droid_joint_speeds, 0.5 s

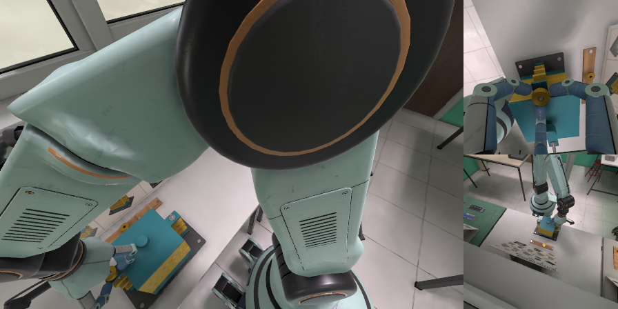R joints -44 5 118 -10 50 92, 271 267 144, 1 0 -100, 75 -66 0, 31, tips 0 -24 132, 20 11 132, -20 12 132. Torso joints 186. Base. Camera 26 150 631, 41 -50 -77, -77 -63 0

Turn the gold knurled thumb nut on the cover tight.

[0.00, 0.00, 0.00, 0.00, 0.00, -2.05, 0.77, 0.000, 0.000, 0.000, 0.000, 0.000, 0.000, 0.000, 0.000, 0.000, 0.000, 0.000, 0.000, 0.000]
